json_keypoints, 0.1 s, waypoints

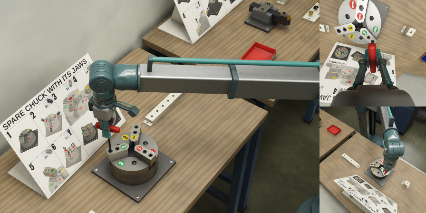R 668 -701 227, 0 0 -100, 94 34 0, 14. Base. Camera 1376 56 1390, -55 -43 -72, -61 79 -1
{"arm": {"points": [668.1, -700.6, 347.2, 652.2, -706.8, 227.2, 683.8, -695.2, 227.2]}, "base": [0.0, 0.0, 0.000]}

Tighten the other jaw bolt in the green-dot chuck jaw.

{"arm": {"points": [668.4, -700.7, 343.2, 659.5, -695.9, 223.3, 676.6, -706.2, 223.2]}, "base": [-0.3, 0.0, 0.000]}
